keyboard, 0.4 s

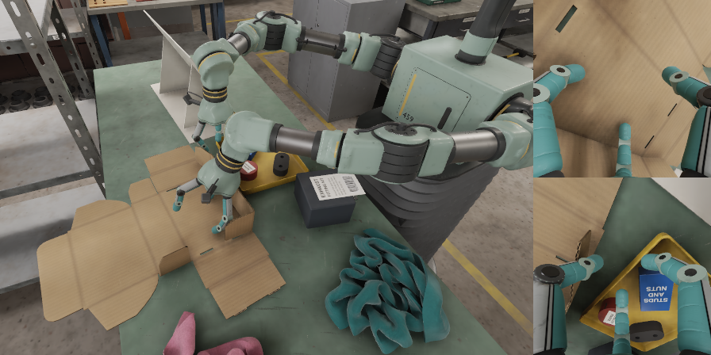R -125 549 679, -5 100 -4, 84 6 53, 53, tips 0 -34 146, 30 17 146, -30 17 147. L -136 571 461, -44 89 -11, -86 -45 -22, 102, tips 0 60 147, 52 -26 146, -53 -25 146. Base. Camera 1460, 2 71 71, 100 -3 0

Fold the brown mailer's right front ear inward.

R> d2 f4 s47 k4 j6 x6 thumb 0 5 0 index -5 -3 -1 middle 6 -3 -1 L> z7 index 0 -3 1 middle -1 -3 1
